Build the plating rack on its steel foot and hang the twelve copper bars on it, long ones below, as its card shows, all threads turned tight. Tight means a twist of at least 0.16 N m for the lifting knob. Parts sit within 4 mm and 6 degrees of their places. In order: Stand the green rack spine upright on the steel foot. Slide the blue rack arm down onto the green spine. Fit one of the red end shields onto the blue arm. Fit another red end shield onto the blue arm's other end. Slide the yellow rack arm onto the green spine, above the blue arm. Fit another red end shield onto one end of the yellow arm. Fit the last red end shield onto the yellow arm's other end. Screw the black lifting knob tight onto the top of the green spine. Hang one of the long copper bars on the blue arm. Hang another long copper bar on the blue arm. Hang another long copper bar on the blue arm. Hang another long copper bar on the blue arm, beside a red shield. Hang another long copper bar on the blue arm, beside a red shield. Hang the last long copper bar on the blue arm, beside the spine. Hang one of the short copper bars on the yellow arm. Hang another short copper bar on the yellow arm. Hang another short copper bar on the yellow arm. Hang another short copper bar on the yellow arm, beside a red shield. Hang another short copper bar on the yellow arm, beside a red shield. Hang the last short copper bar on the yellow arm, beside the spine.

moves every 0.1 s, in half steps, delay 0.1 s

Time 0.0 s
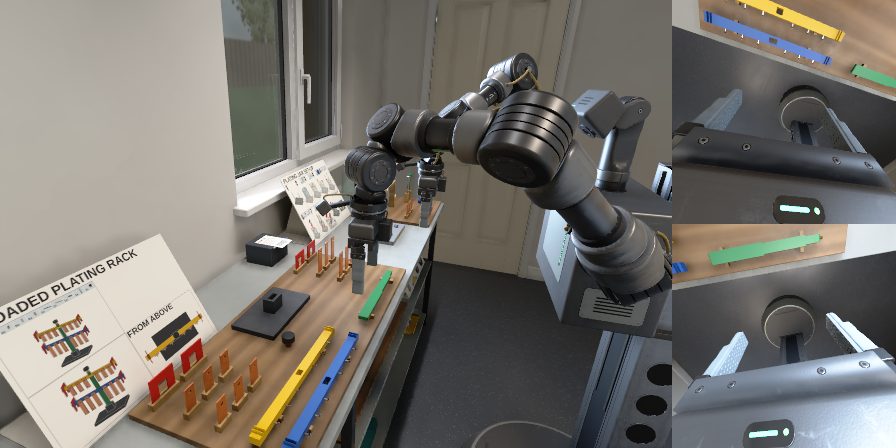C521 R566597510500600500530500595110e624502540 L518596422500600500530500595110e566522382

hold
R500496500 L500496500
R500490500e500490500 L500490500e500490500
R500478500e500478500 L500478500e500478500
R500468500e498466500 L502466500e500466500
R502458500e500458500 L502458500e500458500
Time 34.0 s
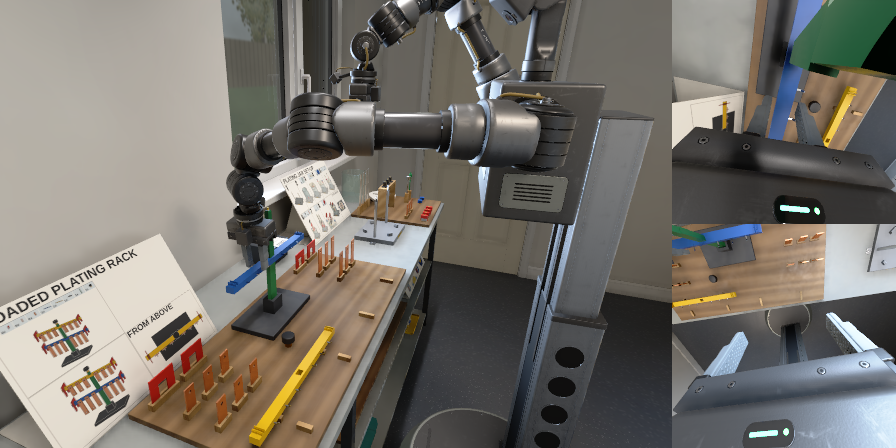C521 R520541524500600500530500595110e578446554 L454615474505599512594500465034e494523427

L494474448504462502500
L492496444506458504500
L492498444506458504500
L492496444506458504500
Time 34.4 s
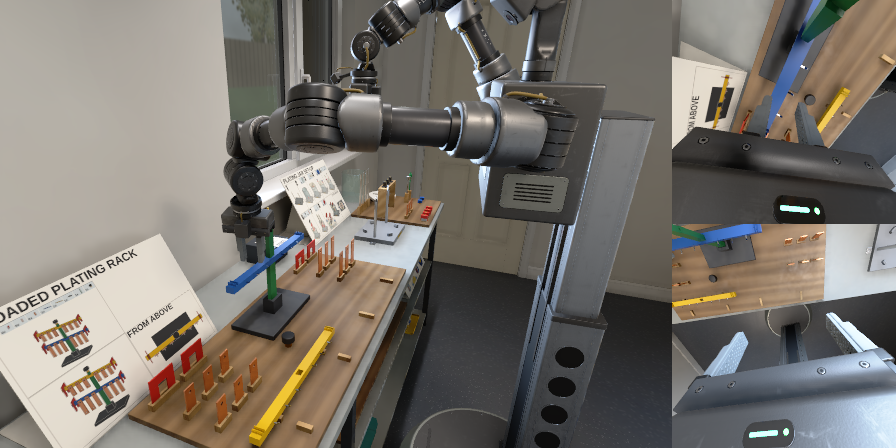C521 R521541524500600500530500595110e578446554 L452608465499599515599503487034e495520413

L494494444504458504500
L494492444504458504500e513498434
L494492444504458504500e516494438
L492490444506458504500
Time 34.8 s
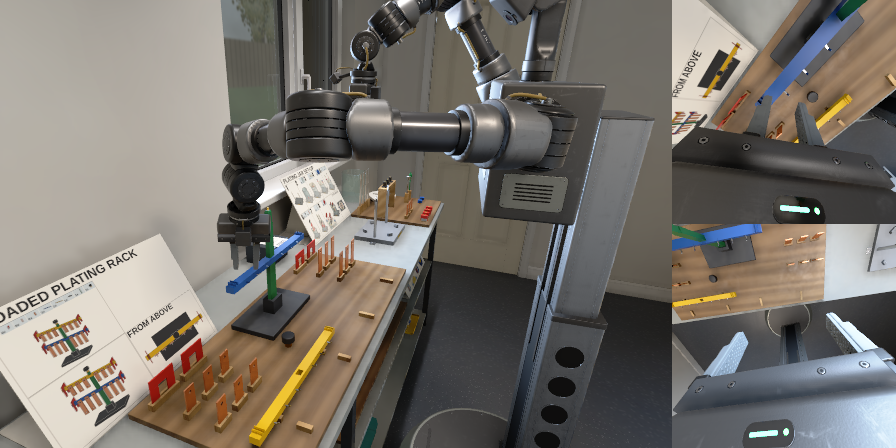C521 R521541524500600500530500595110e578446554 L451607454491598517599506516034e497521399

L492488444506458504500
L492484446506458504500
L494482446506458504500
L494480446504458504500
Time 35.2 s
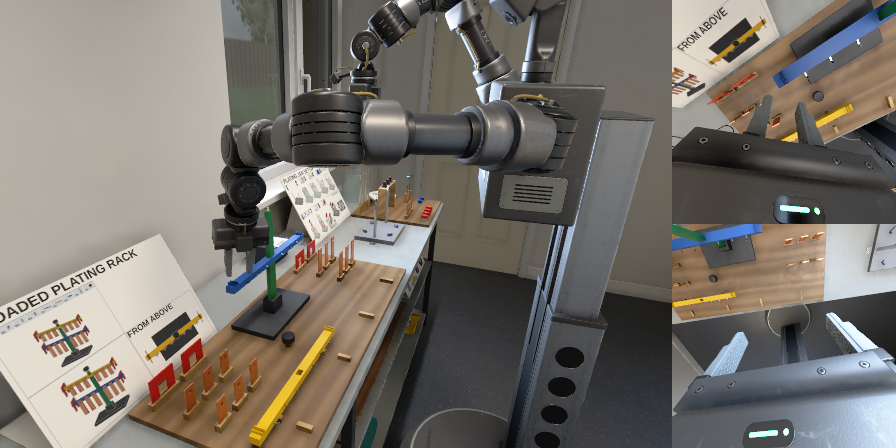C521 R520541524500600500530500595110e578446554 L449605443484597517590507544034e500521388

L494478450504460504500
L494480458504466502500
L496482464504472502500
L496486474502480502500
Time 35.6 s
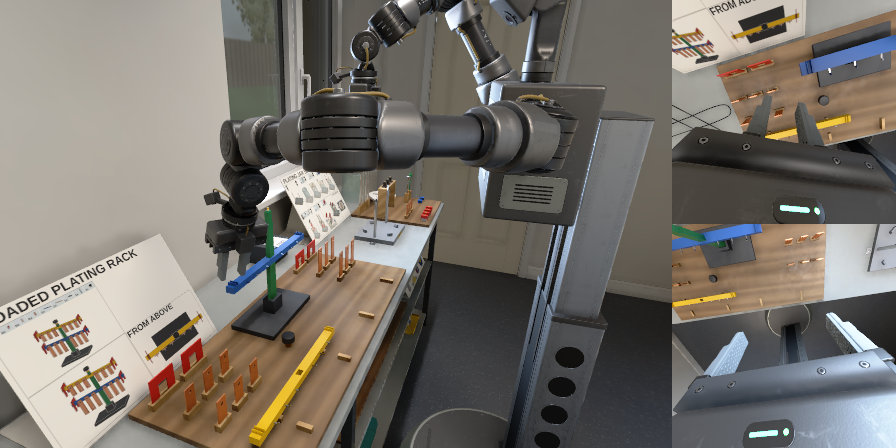C521 R521541524500600500530500595110e578446554 L448601433477596515574507566034e504520379

L498490484502488502500
L500494492500494500500
hold
hold
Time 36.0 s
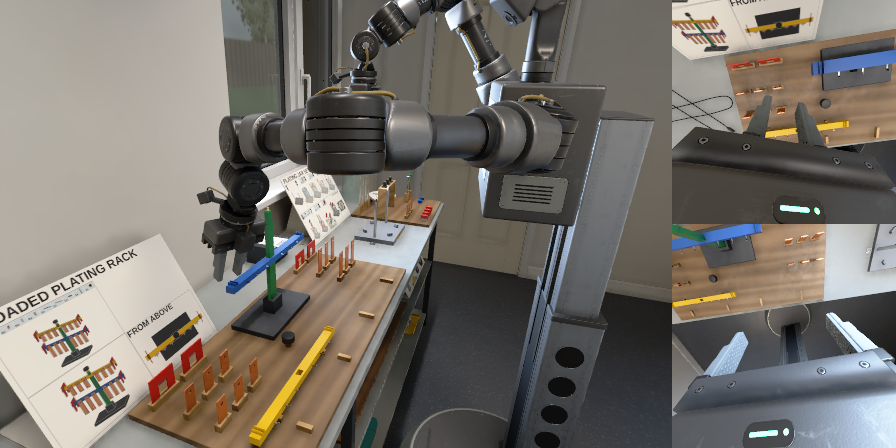C521 R521541524500600500530500595110e578446554 L448599429474596514567507574034e506520376

hold
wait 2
L500502500
hold
hold
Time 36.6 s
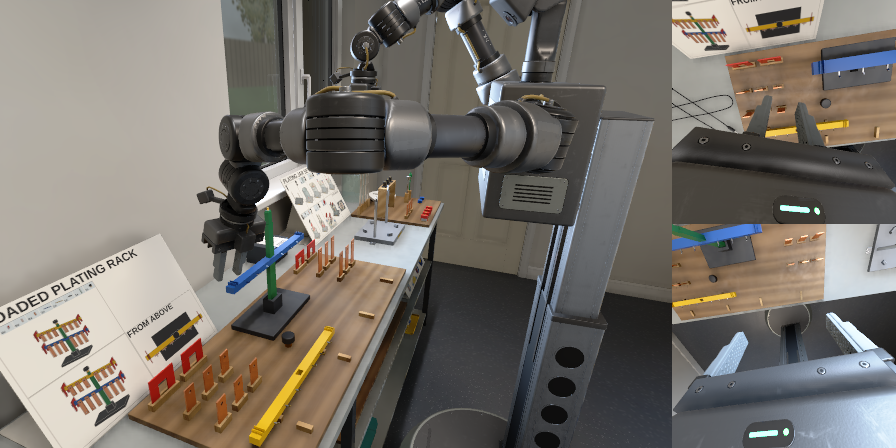C521 R521541524500600500530500595110e578446554 L448599429475596514567507574034e506520376

hold
R500500500500506500468
R500502500498514500500
R498504502498526502500e486508524
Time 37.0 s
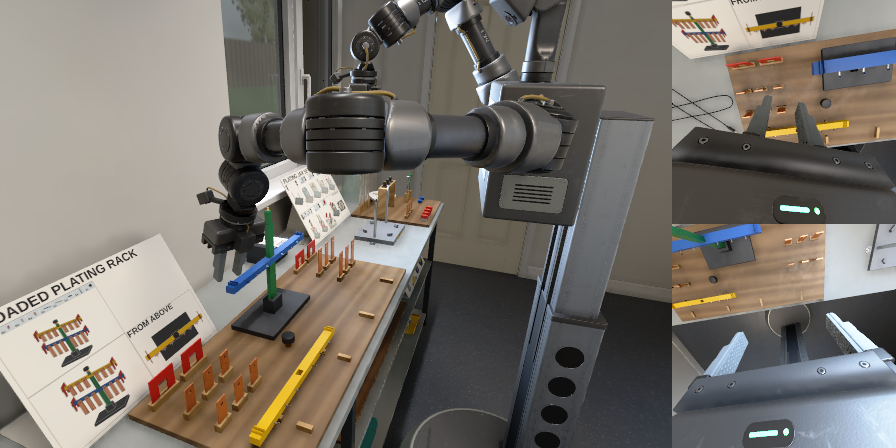C521 R521541524500600500532500595110e578446554 L448599429475596514567507574034e506520376

R498506504498536502500
R498506504498540502500
R498508502496542502500
R496508502498544502500
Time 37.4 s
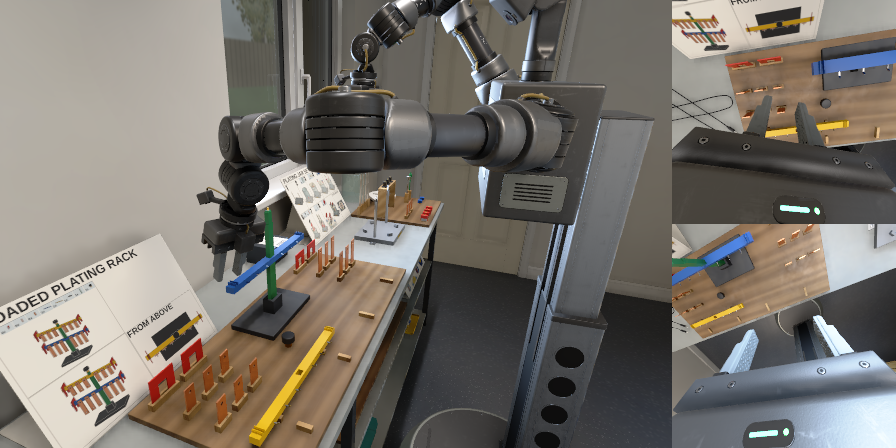C521 R520542525499600498553502585078e576448558 L448599429475596514567507574034e506520376

R496508502498544502500
R496508504498544502500
R496508504496544502500
R496508504496544502500
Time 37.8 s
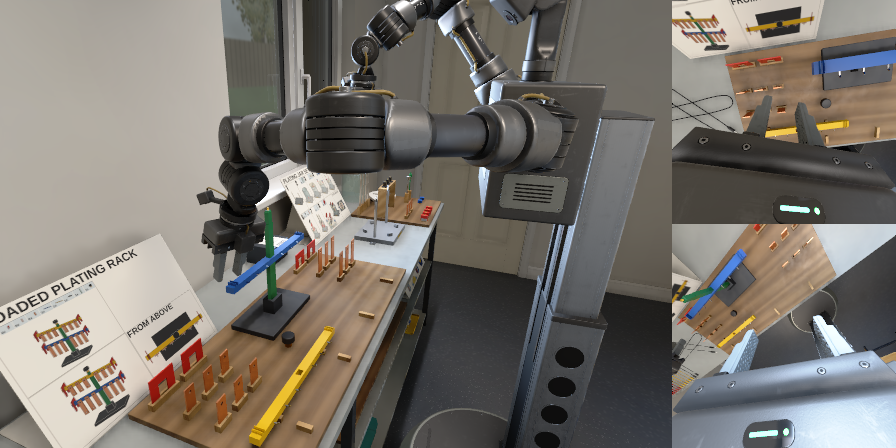C521 R519544525497600497576504565078e574450562 L448599429475596514567507574034e506520376

R496510502496542502500
R496510502496542500500
R496510502496542500500
R496510504496542502500
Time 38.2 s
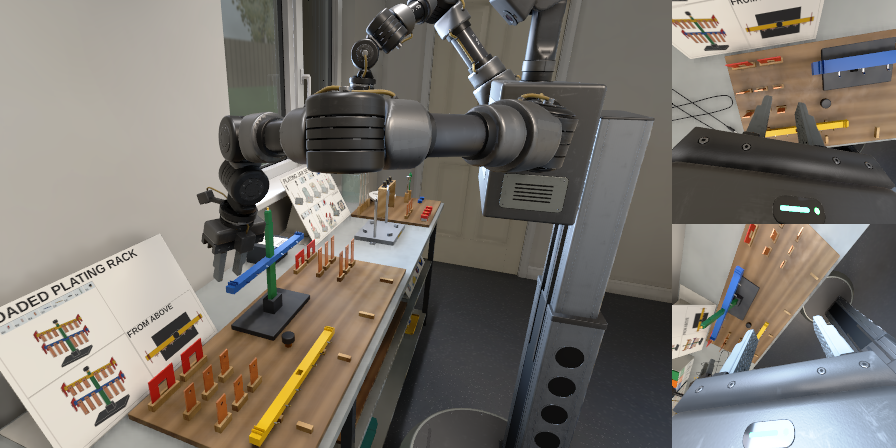C521 R518545526495600496592506540078e572452565 L448599429475596514567507574034e506520376

R496512504496542502500
R494510504496544502500
R494510504496544500500
R494512504496544500500
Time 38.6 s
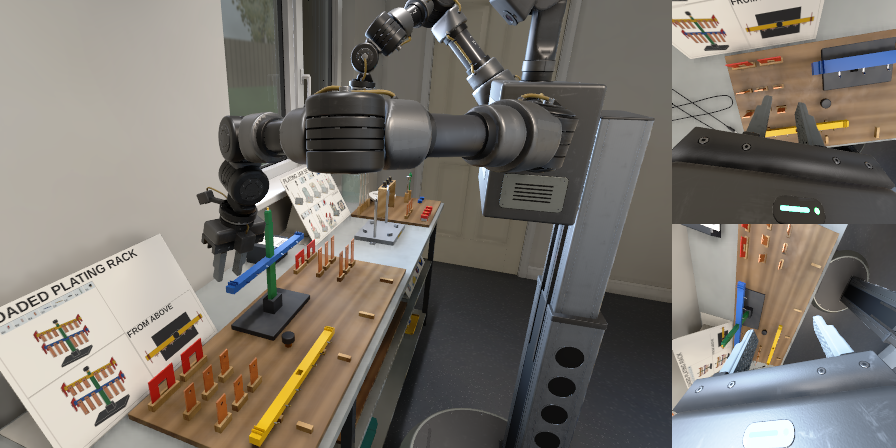C521 R517547526493600495599508511078e570454568 L448599429475596514567507574034e506520376

R494514504496542500500
R494514504496542502500
R494514504496542502500
R494512504494544500500
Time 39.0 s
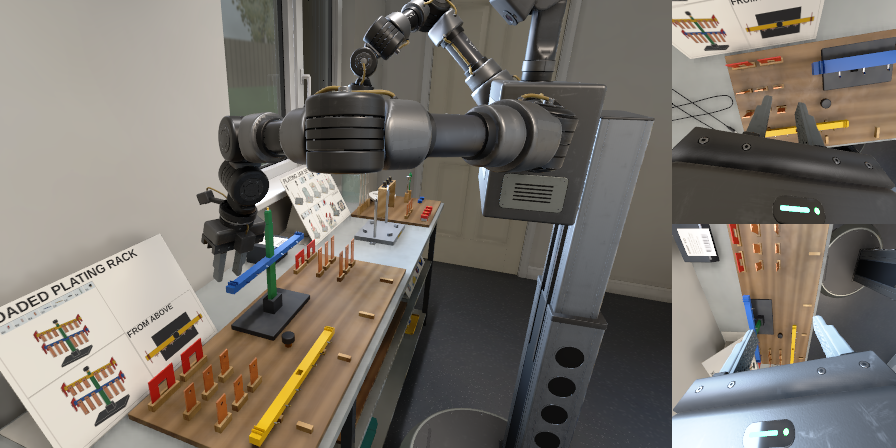C521 R516550527491599495598508482078e568457571 L448599429475596514567507574034e506520376

R494514504494544500500
R492514504494544500500
R492516504496542500500e492510506
R492516504494542500500e492510506
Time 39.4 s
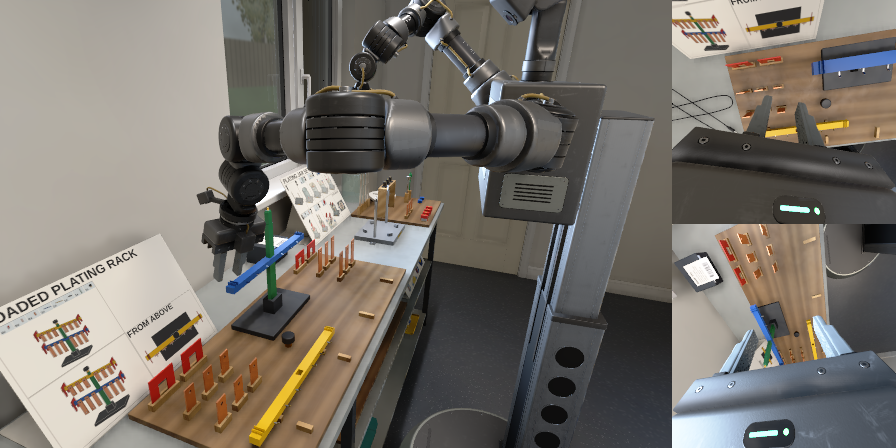C521 R514553528489599494588507453078e566460573 L448599429475596514567507574034e506520376

R492516504494542502500
R492516504494544502500
R492516506494542500500
R492516506494542500500
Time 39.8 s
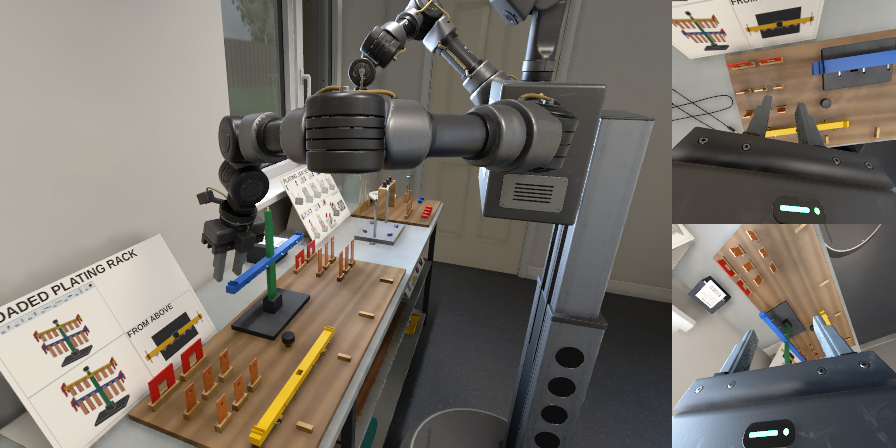C521 R513556529487599493571505430078e564462575 L448599429475596514567507574034e506520376

R492516506494544500500
R492516504494544500500
R492518504492542500500
R490516504492542502500
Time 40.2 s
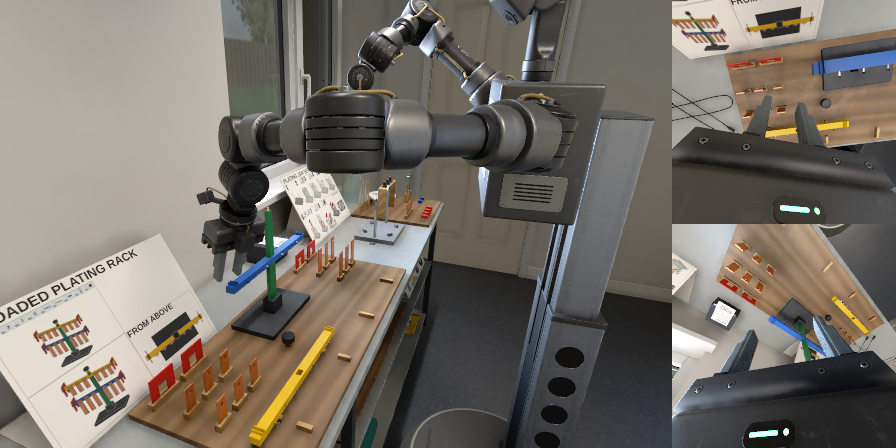C521 R511560530485599493548501412078e562465577 L448599429475596514567507574034e506520376

R490518506492542502500
R492518506492542500500e492514506
R492518506492542500500
R492518504492542500500
